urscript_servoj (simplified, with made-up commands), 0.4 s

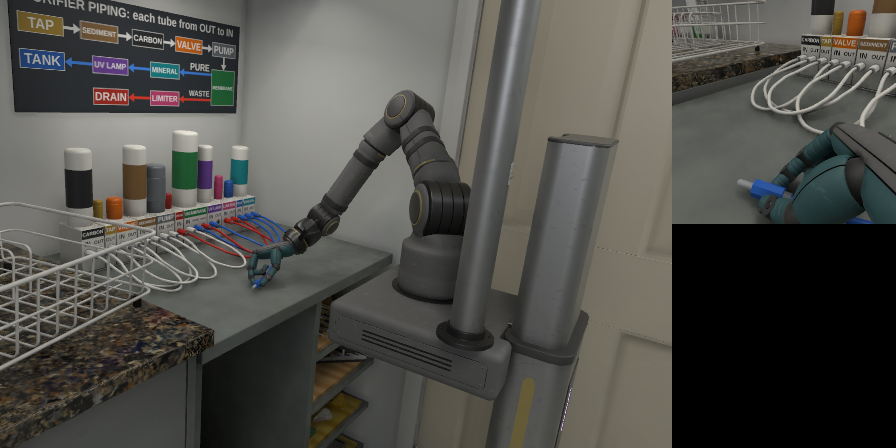R joints 49 47 32 119 -116 -37 91, 427 68 13, -25 66 -71, 93 36 0, 1, tips 14 30 103, 13 50 104, 5 36 58. Torso joints 580. Base. Camera -251 924 447, 48 -84 -26, -85 -52 9
servoj([0.8538, 0.8256, 0.5667, 2.0767, -2.0315, -0.6420, 1.5873])
rq_move(252)
set_thumb([0.014, 0.030, 0.103])
set_index([0.013, 0.050, 0.104])
set_middle([0.005, 0.036, 0.058])
set_torso([0.580])
set_base([0.000, 0.000, 0.0000])

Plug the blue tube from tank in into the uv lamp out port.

servoj([0.9812, 0.7117, 0.6526, 2.1352, -1.8359, -0.6283, 1.4957])
rq_move(255)
set_thumb([0.014, 0.039, 0.100])
set_index([0.015, 0.038, 0.099])
set_middle([0.005, 0.036, 0.054])
set_base([0.000, 0.000, 0.0004])
